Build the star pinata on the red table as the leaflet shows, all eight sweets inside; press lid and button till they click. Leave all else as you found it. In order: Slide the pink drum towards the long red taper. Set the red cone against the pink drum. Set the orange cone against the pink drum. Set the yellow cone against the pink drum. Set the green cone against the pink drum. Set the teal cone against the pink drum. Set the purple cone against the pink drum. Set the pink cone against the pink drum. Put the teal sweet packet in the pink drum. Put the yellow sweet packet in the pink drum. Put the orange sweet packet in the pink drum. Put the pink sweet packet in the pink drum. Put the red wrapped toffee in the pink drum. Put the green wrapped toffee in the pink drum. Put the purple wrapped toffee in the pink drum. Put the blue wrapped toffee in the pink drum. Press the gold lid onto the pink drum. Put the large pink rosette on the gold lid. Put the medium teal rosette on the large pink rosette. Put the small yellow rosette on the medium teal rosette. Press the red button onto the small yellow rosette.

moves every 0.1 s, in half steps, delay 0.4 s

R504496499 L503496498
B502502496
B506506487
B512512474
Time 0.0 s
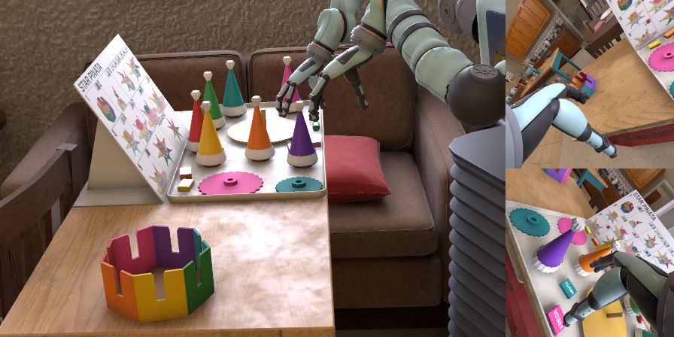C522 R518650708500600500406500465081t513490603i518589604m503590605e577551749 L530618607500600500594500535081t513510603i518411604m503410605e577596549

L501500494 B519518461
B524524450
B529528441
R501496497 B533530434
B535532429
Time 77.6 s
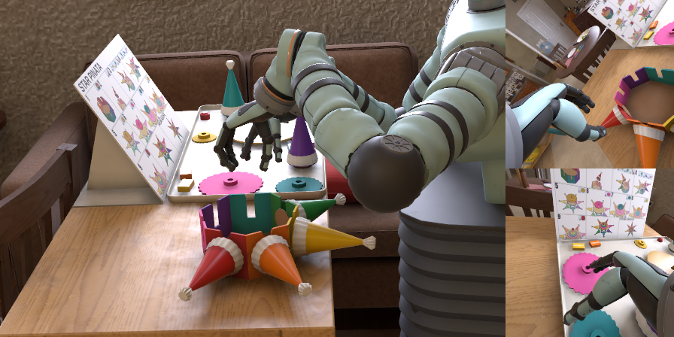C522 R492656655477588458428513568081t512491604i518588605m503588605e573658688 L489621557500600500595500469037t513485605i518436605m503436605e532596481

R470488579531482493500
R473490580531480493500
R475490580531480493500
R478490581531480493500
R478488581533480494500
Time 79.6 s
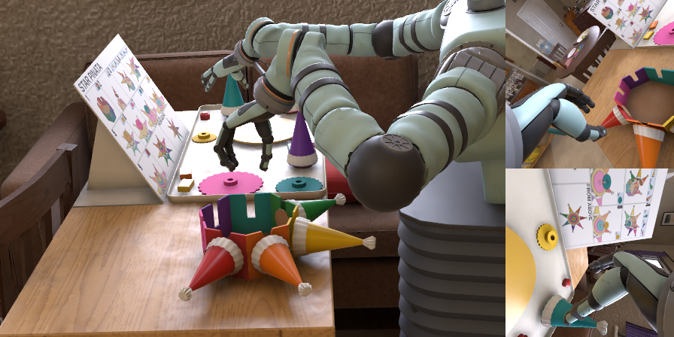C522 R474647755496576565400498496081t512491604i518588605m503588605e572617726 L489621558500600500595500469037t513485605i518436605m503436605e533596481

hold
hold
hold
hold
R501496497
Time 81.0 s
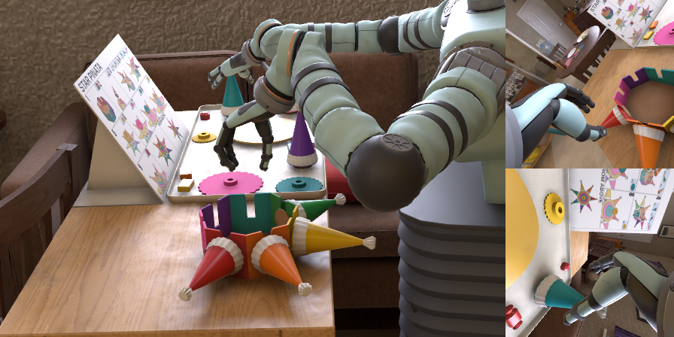C522 R477649764493569572400500490081t512491604i518588605m503588605e576616728 L489621558500600500595500469037t513485605i518436605m503436605e532596481

R497542546t500510500i500490500m500488500
R501526529t500513500i500489500m500488500
R502510513t500512500i500490500m500488500
R502500503t501500500i500498500m500495500
Rt502505499i500497499m500500499
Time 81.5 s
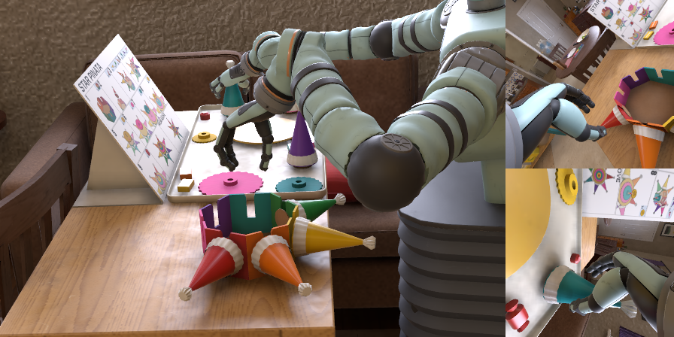C522 R475660777493570571400500490052t513508605i517572606m503572606e569618724 L489621558500600500595500469037t513485605i518436605m503436605e532596481

Rt502512498i500494499m500500499
Rt502516497i500492499m500498499
hold
Rt502516498i500489499m500494499
hold
hold
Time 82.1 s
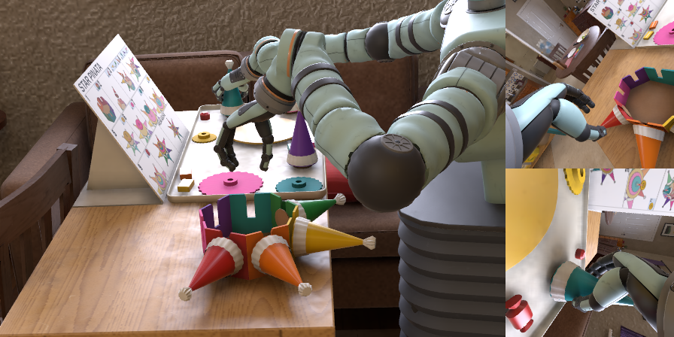C522 R475662779493569572400500490042t512512605i517568605m503566605e568618724 L489621558500600500595500469037t513485605i518436605m503436605e532596481

R502476482496502501500
R503454459489504498500
R507448432482506495500
R508452409477506494500
R509460401474508494500
R508468399473508492500
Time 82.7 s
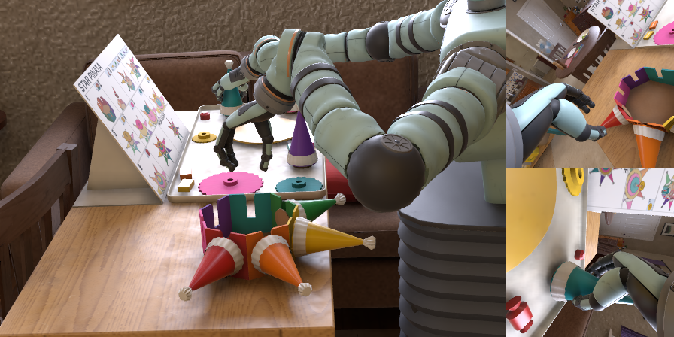C522 R475660777493570571400500491040t512513605i518567605m503565605e569618724 L489621558500600500595500469037t513485605i518436605m503436605e532596481

R508472399470510492500
R510474398470510492500e485490496
R509476397469510490500e481490494
R509478397467510491500
R512484397464510491500
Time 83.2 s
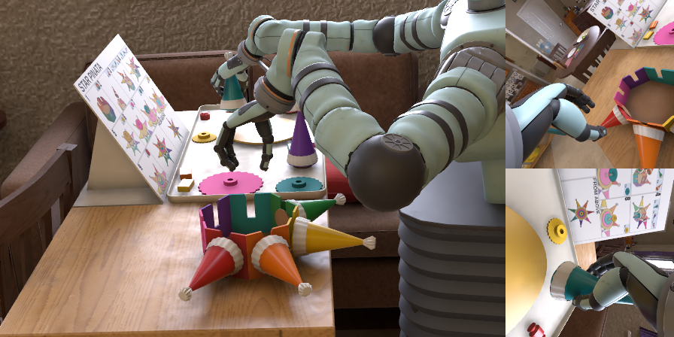C522 R477650754501584555400504497040t513513605i518567605m503565605e572616727 L489621558500600500595500469037t513485605i518436605m503436605e532596481

R512484397464510491500
R510484398466510490500
R512486397466510490500
R512488397464510491500
R512490397464510491500
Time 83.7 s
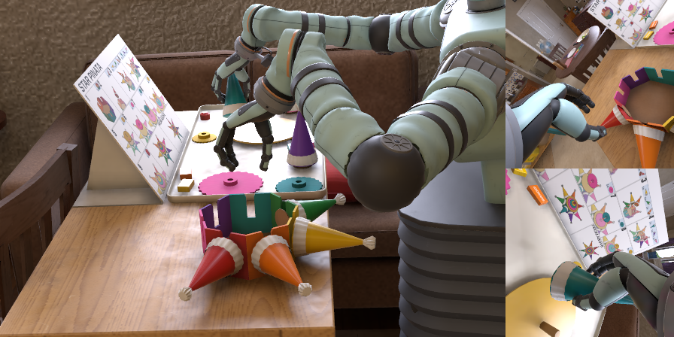C522 R480646722513596524401512505040t513513605i518567605m503565605e567614725 L489621558500600500595500469037t513485605i518436605m503436605e532596481

R512490397464510491500
R512492397465510492500
R510492396465510492500
R512492397464510491500
R512494397465510492500
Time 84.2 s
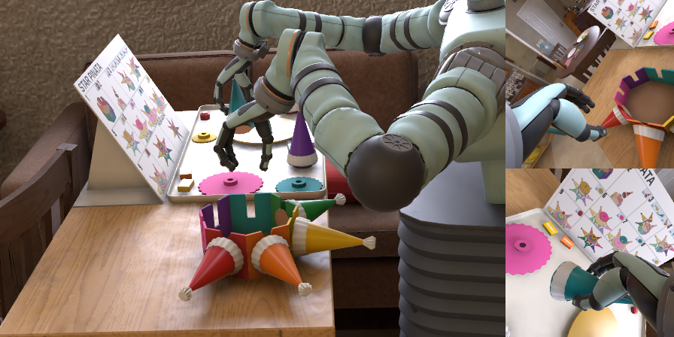C522 R482644696521598495403522508040t513513605i518567605m503565605e563614722 L489621558500600500595500469037t513485605i518436605m503436605e532596481

R512494397467510491500e480526470
R513496399468510493500e477530467
R512496397468508493500e480530468
R510496398471508493500e479530463
R510496398474508494500e479530459
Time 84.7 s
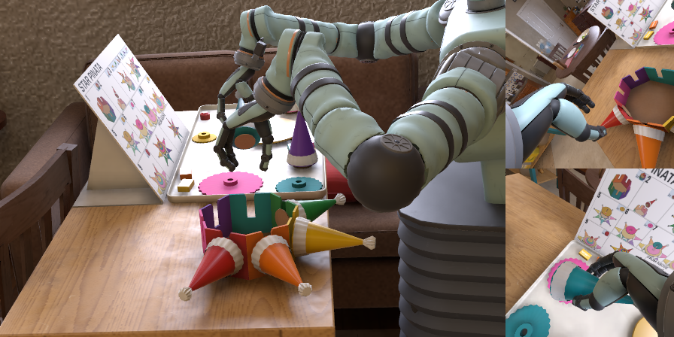C522 R485642667526589463406532509040t513513605i518567605m503565605e557617717 L489621558500600500595500469037t513485605i518436605m503436605e532596481

R511500400474508494500e481532455
R508502407477508494500e483532454
R506506428486504497500
R505510451
R503506476
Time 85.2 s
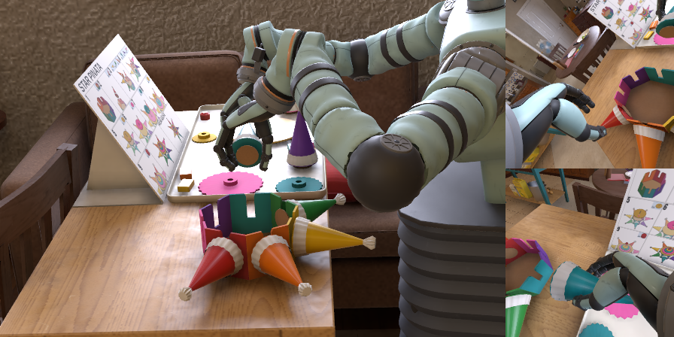C522 R487642638528573438409541507040t513513605i518567605m503565605e551624708 L489621558500600500595500469037t513485605i518436605m503436605e532596481

R503502493
hold
hold
hold
hold
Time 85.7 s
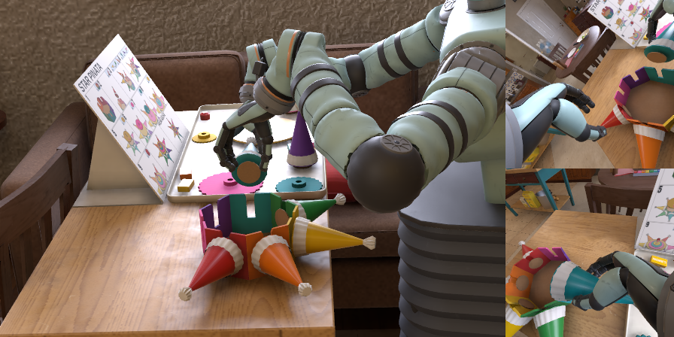C522 R488644620528566430410544505040t513513605i518567605m503565605e548630699 L489621557500600500595500469037t513485605i518436605m503436605e532596481

R502496503
R502496506
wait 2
R503498501
hold
R502502499497500499500t501520496i499486498m501494499
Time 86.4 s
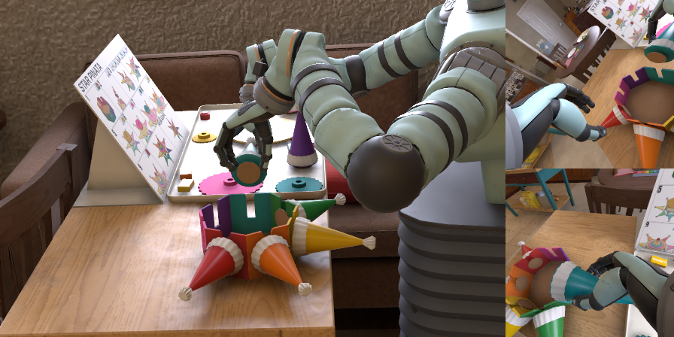C522 R488644621528566430410544505040t513513605i518567605m503565605e548630699 L489621557500600500595500469037t513485605i518436605m503436605e533596481

R500512493496498501500t501521495
R500516490496498501500t501522495i499484497m501492498
R502516489
R502514492
R502512496
R502518499
R503528501
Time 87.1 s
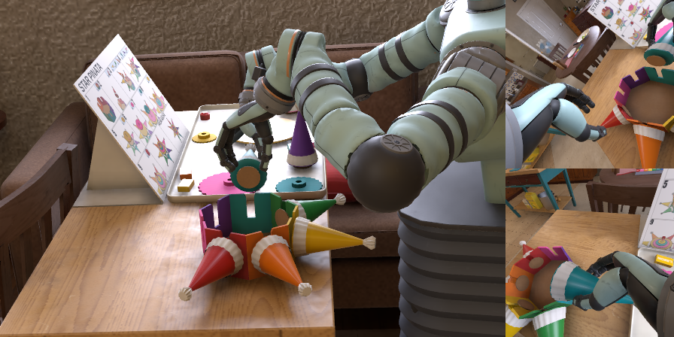C522 R487647619529564428410544503040t512514605i517567605m504565605e549633697 L489621557500600500595500469037t513485605i518436605m503436605e532596481

R504536502
R504544502
R501546502
R501540502
R506528501499504503500
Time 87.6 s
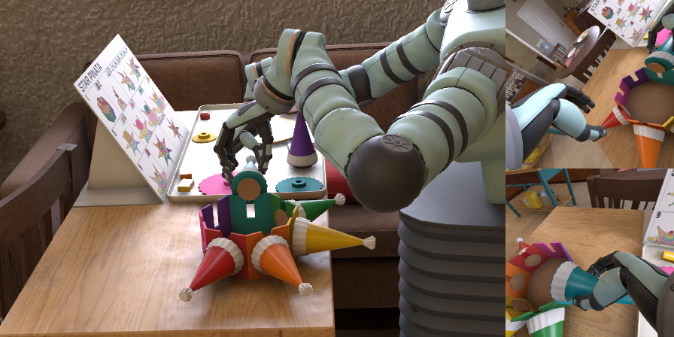C522 R487652618529564428410544503040t512514605i517567605m504565605e550635696 L489621557500600500595500469037t513485605i518436605m503436605e532596481

R516514501499510506500e526526499
R526504502500518510500
R534500501501526512500
R539498497502530513500
R541498493503532515500
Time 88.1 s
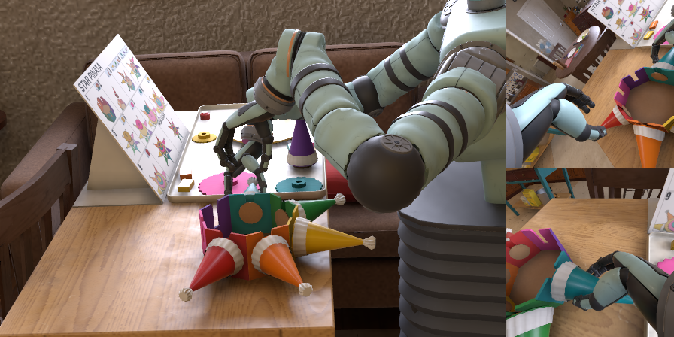C522 R488664618526564428410543505040t512514605i517567605m504565605e556643694 L489621557500600500595500469037t513485605i518436605m503436605e532596481

R541498489503532515500
R540498487505532514500
R539498485507532514500
R537498484507532514500
R537498479507532514500
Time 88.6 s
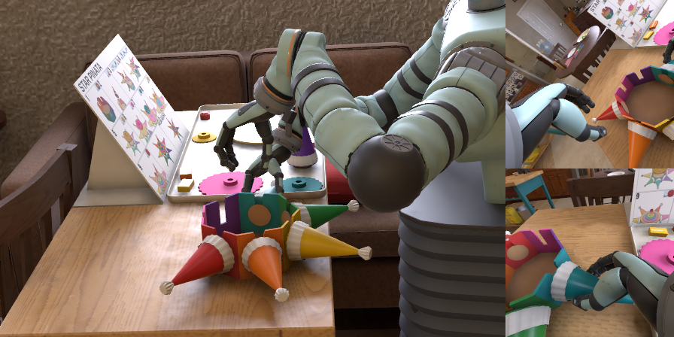C522 R495665617502566425409533526040t512514605i517567605m504565605e566650695 L489621558500600500595500469037t513485605i518436605m503436605e533596481

R536498478509532513500t503522495m500492498
R535498476511532512500
R531498474511532512500e527524430
R528498473511530509500e522516434
R526500475511528509500e522512434
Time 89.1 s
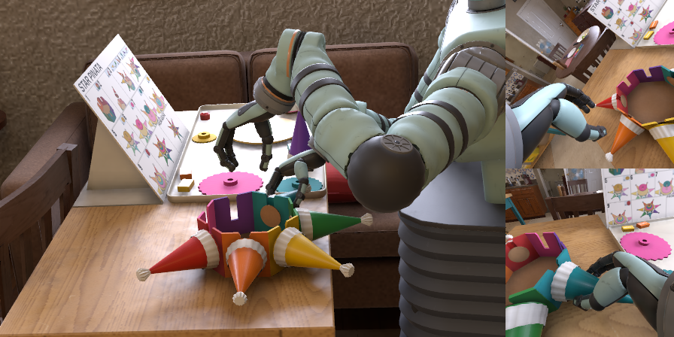C522 R504665613471569433418518554040t512514605i517567605m504565605e578662683 L489621557500600500595500469037t513485605i518436605m503436605e532596481

R521498478510524508500e519508443
R515498483506518505500e513504455
R509498489504512502500e507500471
hold
R503498501
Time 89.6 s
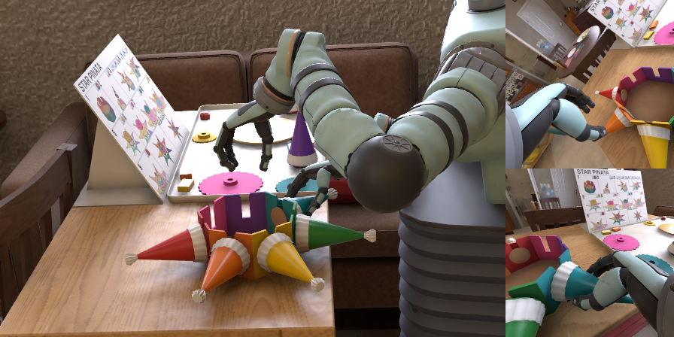C522 R511665607447570452436504577040t512514605i517567605m504565605e587668665 L489621557500600500595500469037t513485605i518436605m503436605e532596481

hold
hold
R506496501t502511498i500492499m500496499
Rt499500500i500499500m500499500
Rt500499500i500501500m500501500
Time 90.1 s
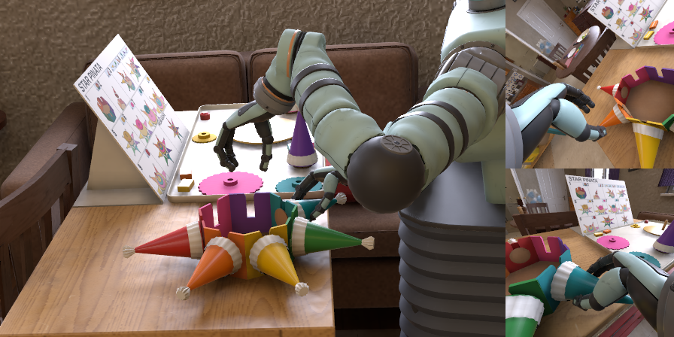C522 R513665605441570460444500583040t512514605i517567605m504565605e589668658 L489621557500600500595500469037t513485605i518436605m503436605e532596481

Rt500499500i500502500m500502500
Rt500499500i500502500m500503500
R505494504t500498500i500503500m500503500
R522474514t500492500i500508500m500508500
R534452528501498502500t500487500i500513500m500512500
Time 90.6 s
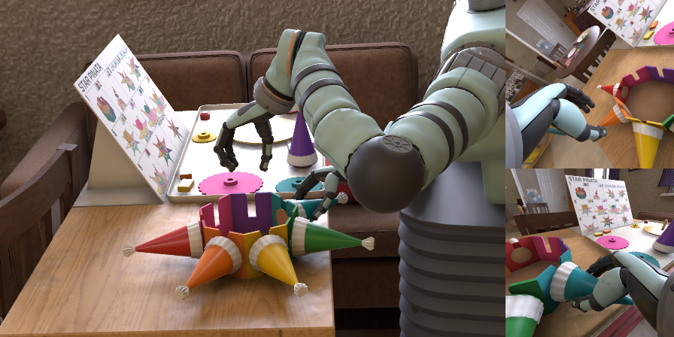C522 R513665605441570460444500583044t512511605i517568605m504566605e589668658 L489621557500600500595500469037t513485605i518436605m503436605e532596481

R510436532509490503500t500484500i500513500m500516500
R474430533518482505500t501487499i500510500m500514500e450490513
R450432530521476505500i500506499e424482524
R440436529523474506500
R442440528525474507500t500499500
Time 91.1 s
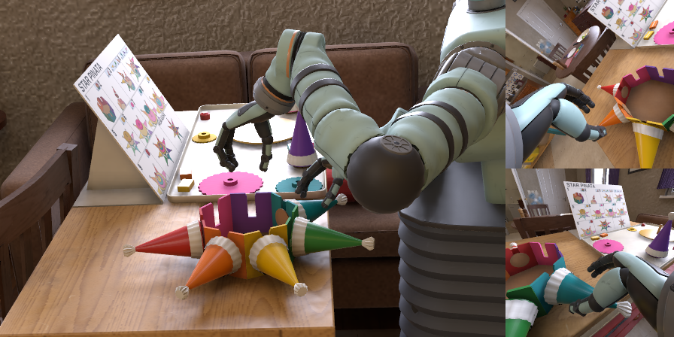C522 R517658609442571460442499582065t512501605i517580606m503577606e592669658 L489621557500600500595500469037t513485605i518436605m503436605e532596481

R446442530525472507500
R448444531525472507500e429460552
R451446531525474507500e426448566
R452448533523474506500e432442571
R453450535523474506500e445442568
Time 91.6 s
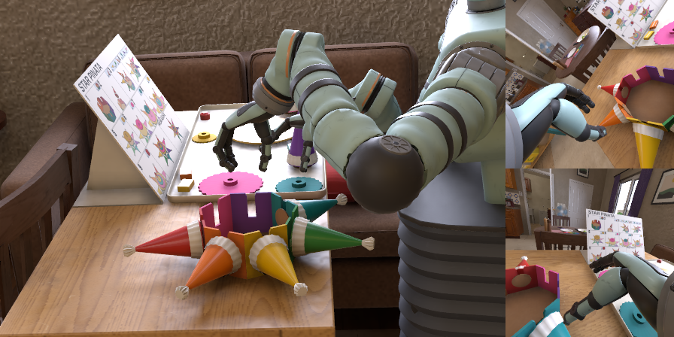C522 R503641617448577463425480564081t513491604i517588605m503588606e575664664 L489621557500600500595500469037t513485605i518436605m503436605e532596481

R457450537525474507500e455440568
R461450539525472507500
R465450541523472506500
R467452544523474506500
R471454549523474506500
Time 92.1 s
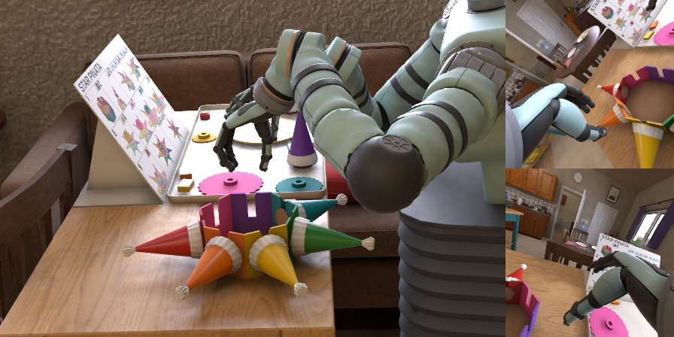C522 R489628625452582469414464536081t513491604i517588605m503588606e556650680 L489621557500600500595500469037t513485605i518436605m503436605e532596481

R476456550523474506500
R484460555523474506500
R493466561523472506500
R506472564522472507500
R516480565522474507500
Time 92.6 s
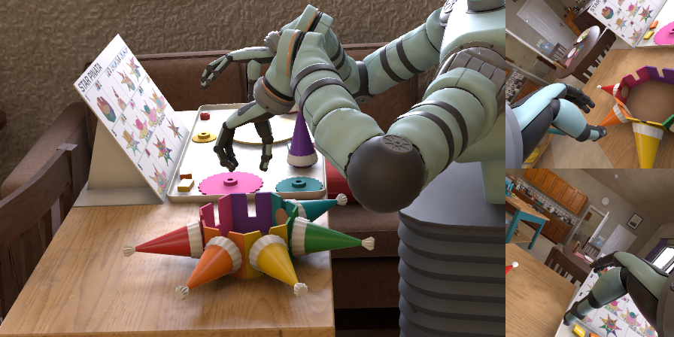C522 R479616638455586477411455503081t513491604i517588605m503588606e550633698 L489621557500600500595500469037t513485605i518436605m503436605e532596481

R528492561525474507500
R537500557526474506500
R544510552525474505500
R550516548525472505500
R554522543525472505500
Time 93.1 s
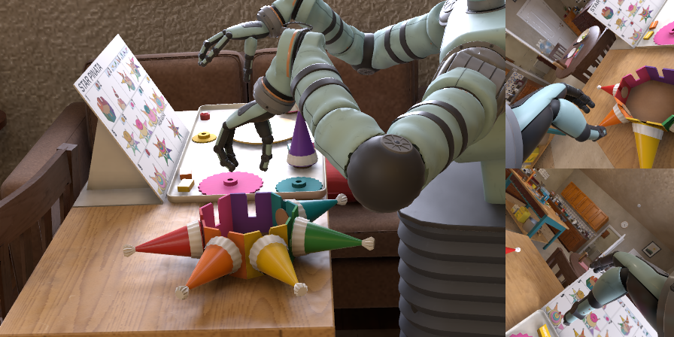C522 R479609654455588485417453470081t513491604i517588605m503588606e557622714 L489621558500600500595500469037t513485605i518436605m503436605e533596481

R555526537525474505500
R556532535524474503500
R558534531524474503500
R561538528525474505500e570508513
R561542526525472505500
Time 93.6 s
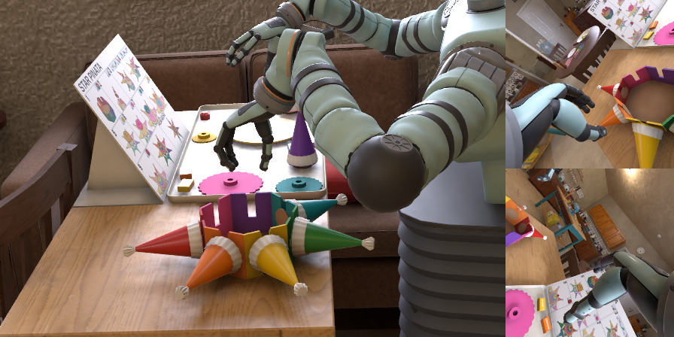C522 R492613668452588495431459440081t513491604i517588605m503588606e575618727 L489621558500600500595500469037t513485605i518436605m503436605e532596481

R563544524525472505500
R564546522525474505500
R565552520527474503500
R564556519526474502500e569518491
R563562517524474503500
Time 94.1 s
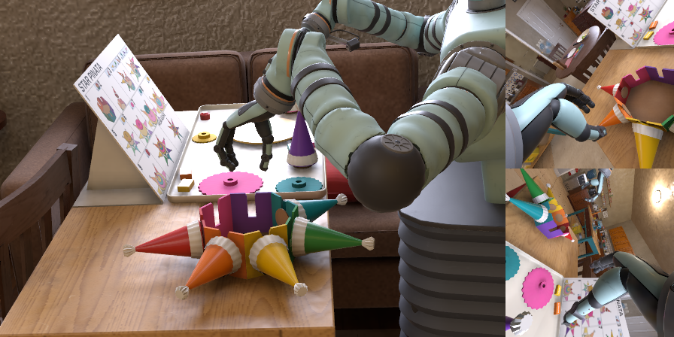C522 R508623676448585502452473417081t513491604i517588605m503588606e595618732 L489621558500600500595500469037t513485605i518436605m503436605e532596481

R557564516524476503500
R540556512518480502500
R519544506513486501500
R507526503507494500500
hold
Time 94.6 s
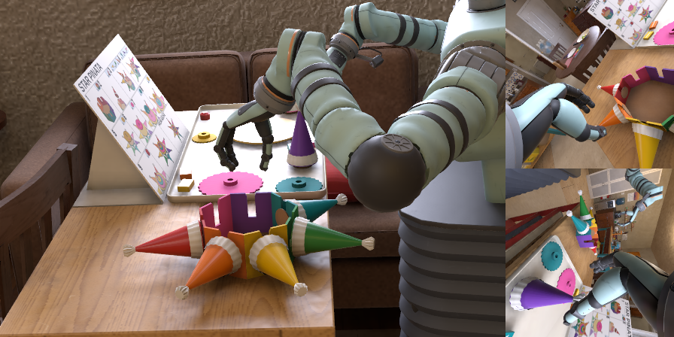C522 R525640682442581509477494403081t513491604i517588605m503588606e618623729 L489621558500600500595500469037t513485605i518436605m503436605e532596481

hold
hold
hold
hold
R502498499
hold
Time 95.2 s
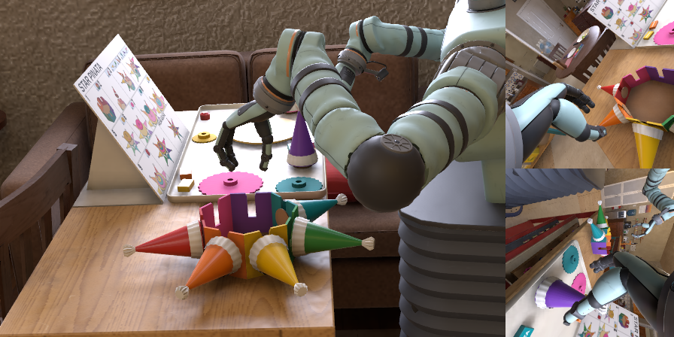C522 R528647683441580510483500401081t513491604i517588605m503588606e621626727 L489621558500600500595500469037t513485605i518436605m503436605e532596481

hold
R480524502t500503501i500497501m500498500
R459552504501498502500t500509501i500492501m500493500e464546483
R452560504t500512501i500488501m500489500e461552478
R456556506t500511500i500490500m500489500e465544478
R471540503t500509499i500491499m500489499
R486520500t500509500i500491500m500488500
R496506501t500512500i501489500m500488500
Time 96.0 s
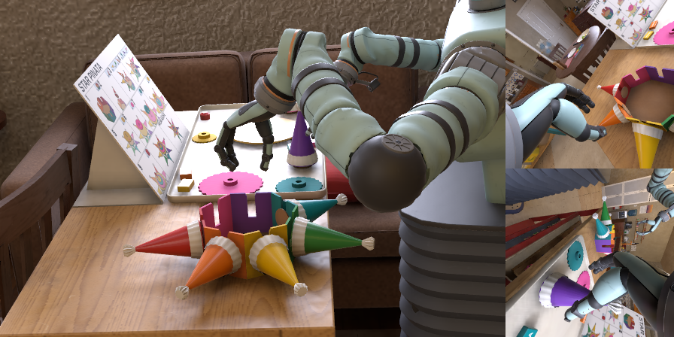C522 R522654684441580509484500401074t513497605i517582606m503584606e617631726 L489621558500600500595500469037t513485605i518436605m503436605e532596481

R500500500t500512500i501488500m500488500
Rt500501500i500499500m500501500
Rt501506499i499496499m500501499
Rt501513498i499493499m500500499
Rt501515498i500491499m500497499
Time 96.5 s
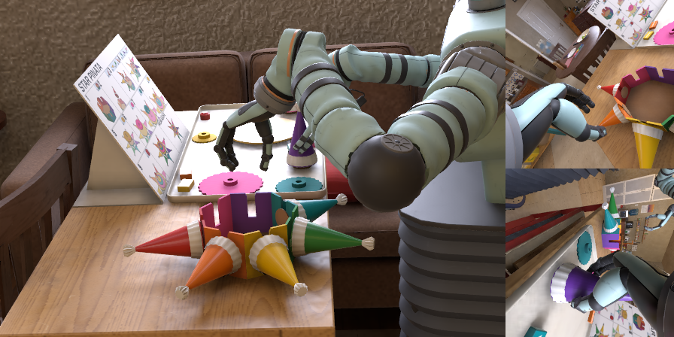C522 R516662685440580510484500401044t513510605i518568606m504565605e612638722 L489621558500600500595500469037t513485605i518436605m503436605e532596481

Rt502516497i500489498m500494499
Ri500488498
R502494499499502498500
R501476494497506495500
R501458487493510490500
R498454477487516485500
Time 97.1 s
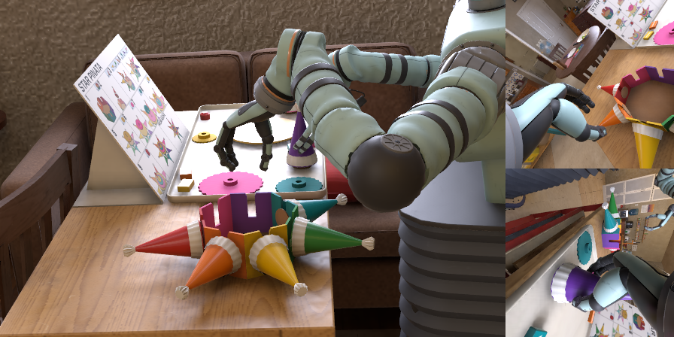C522 R516662685440580510484500401042t512512604i517568605m503565605e612638722 L489621558500600500595500469037t513485605i518436605m503436605e532596481

R497458468484522480500
R494462463481524476500
R491468462481524476500
R489472464481524476500
R487474463480524478500e450496498
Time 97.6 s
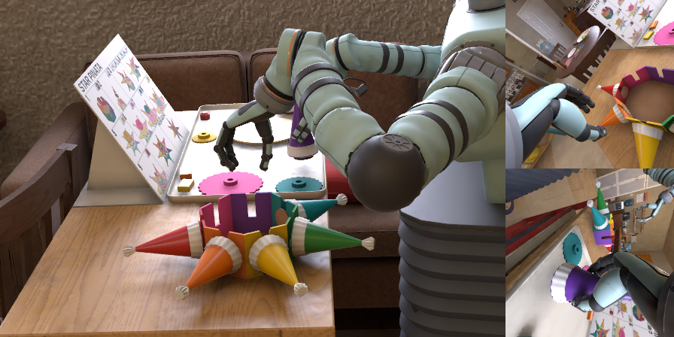C522 R515655681449586509474495404041t513512604i518567605m503564605e608633725 L489621558500600500595500469037t513485605i518436605m503436605e532596481

R485478464481522479500
R483480465482522478500
R482482466481524476500
R483484468480524478500
R483484468481524479500
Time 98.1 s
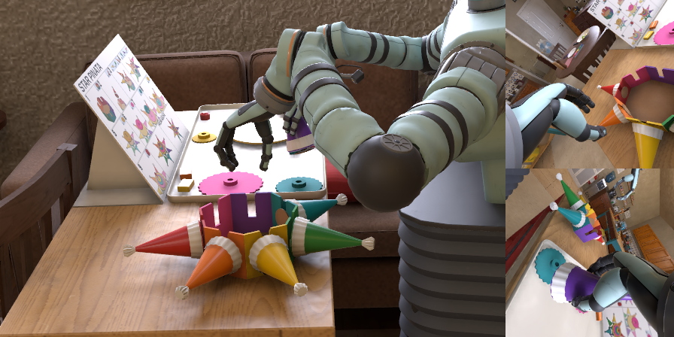C522 R512648671471596502450487414041t513512604i518567605m503564605e595629728 L489621558500600500595500469037t513485605i518436605m503436605e532596481

R481486469482524478500
R481488469482524478500
R481490469482524478500
R481490469482524478500
R481490469481524479500
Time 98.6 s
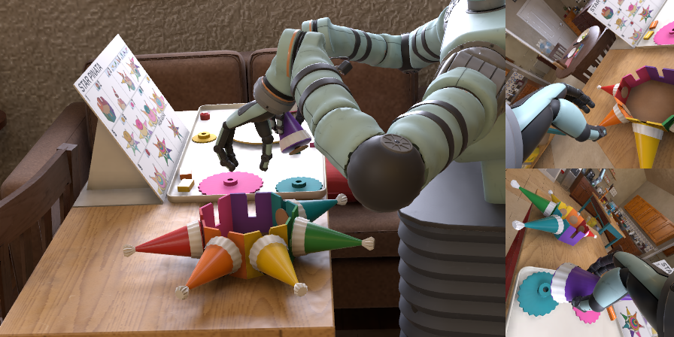C522 R508644661492599490430487430041t513512604i518567605m503564605e583626726 L489621558500600500595500469037t513485605i518436605m503436605e532596481

R480492470481524479500e466506480
R481492469482524478500e468506478
R481492469482524478500
R480494470482524478500
R481496469482524478500
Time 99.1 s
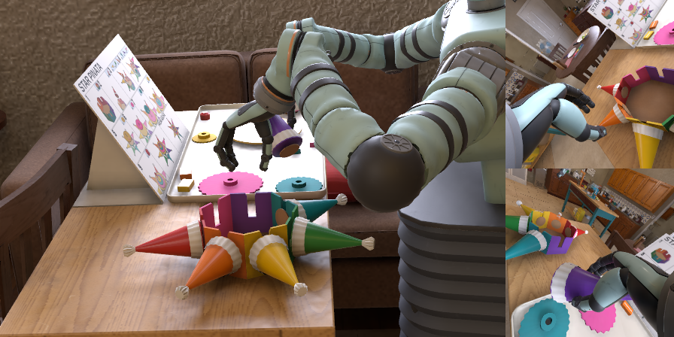C522 R502642652509596472413494450041t513512604i518567605m503564605e572625723 L489621558500600500595500469037t513485605i518436605m503436605e532596481

R481494469481524479500
R482496466481524479500
R482498466482524478500
R483498465482524478500
R484498463482524478500
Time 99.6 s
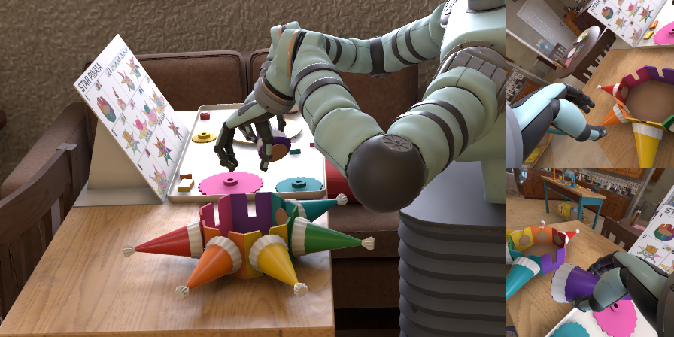C522 R496641643521586453404507472041t513512604i518567605m503564605e563625717 L489621558500600500595500469037t513485605i518436605m503436605e532596481

R485500461482524478500
R487500460482526478500
R490506458482524478500
R496510459482522481500e490524471
R499512467487518485500e496526476
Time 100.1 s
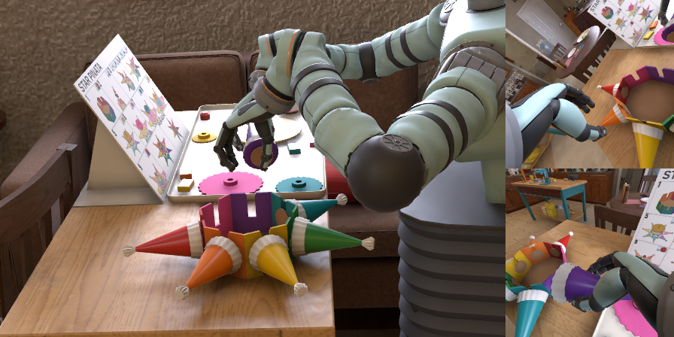C522 R491641632525571434404525491041t513512604i518567605m503564605e557626712 L489621558500600500595500469037t513485605i518436605m503436605e532596481

R501514477490514490500
R502508489
hold
R504498502500500500500
hold
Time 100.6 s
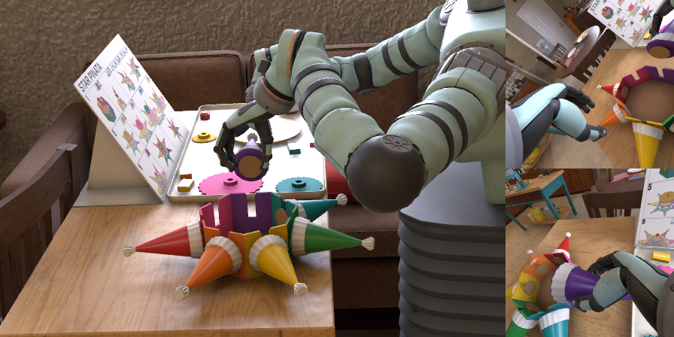C522 R489643622522556420410542505041t513512604i518567605m503564605e553630705 L489621557500600500595500469037t513485605i518436605m503436605e532596481

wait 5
R501508497t501520497i499486498m500494499
R499516491502500499500t502521496i499485498
R499516488t502522496m501493499
R500514490m501493498
R503514493
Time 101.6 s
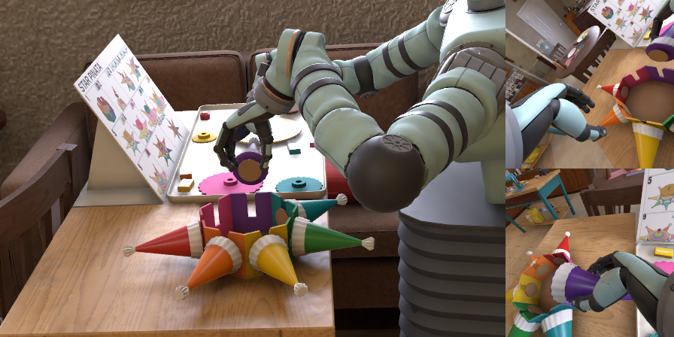C522 R489644621521555419410543506041t513512604i518567605m503564605e553632704 L489621557500600500595500469037t513485605i518436605m503436605e532596481

R503514498
R503522501
R503532501
R503542501
R501546502
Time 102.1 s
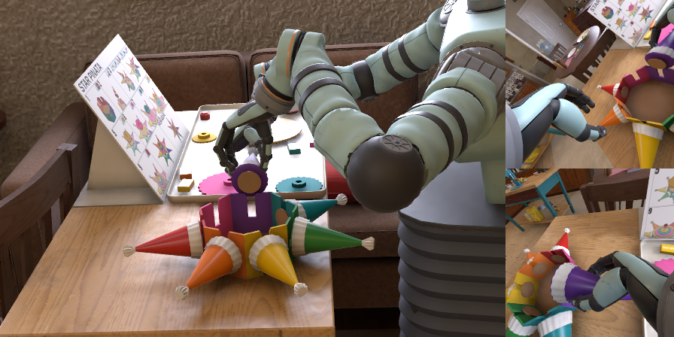C522 R488649618522555419410544506041t513512604i517567605m504563605e553634701 L489621557500600500595500469037t513485605i518436605m503436605e532596481

R501542502
R504536502
R511522502501508504500
R518510502500516507500
R529502499500522510500
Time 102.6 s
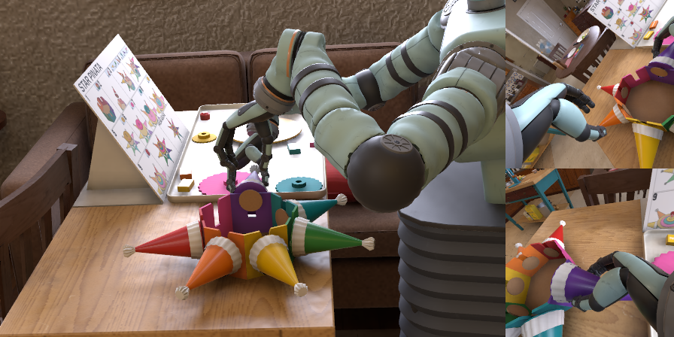C522 R488659618522555419410544506041t513512604i517567605m504563605e556639699 L489621557500600500595500469037t513485605i518436605m503436605e532596481

R535498495502526513500
R539496493503530515500
R539498490503530515500
R538498488506530515500
R536498485506532515500
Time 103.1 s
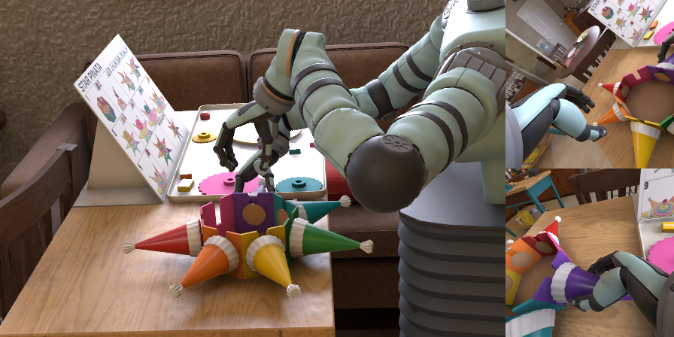C522 R491666618511556418410540515041t513512604i517567605m504563605e563645699 L489621557500600500595500469037t513485605i518436605m503436605e532596481

R536498482507532514500
R535496481507532514500
R534498479507532514500
R531498478509532513500
R530498477511532512500
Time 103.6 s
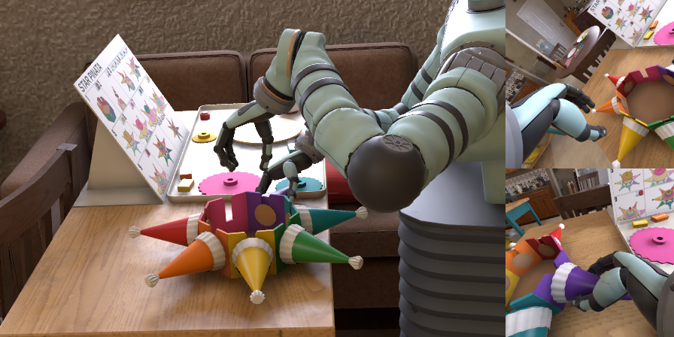C522 R500666616479559422413526542041t513512604i517567605m504563605e578658692 L489621557500600500595500469037t513485605i518436605m503436605e532596481

R529498475511532509500e533518428
R526498475511530509500
R522498475511526509500
R518498480507520507500
R513498486505514504500
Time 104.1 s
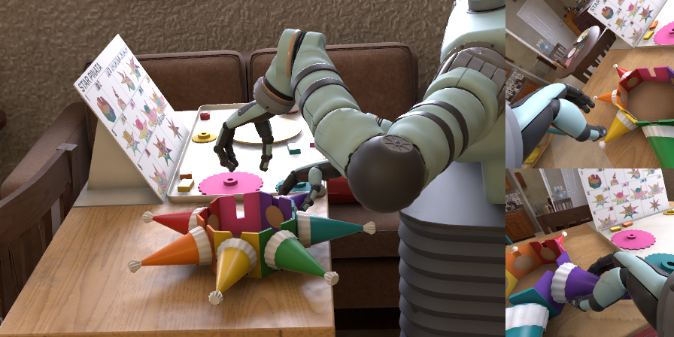C522 R507665610451560437427511568041t513512604i517567605m504563605e591668673 L489621557500600500595500469037t513485605i518436605m503436605e532596481

R507498493
R503498498501502502500
hold
hold
R504496502t501517497i500489498m500495498
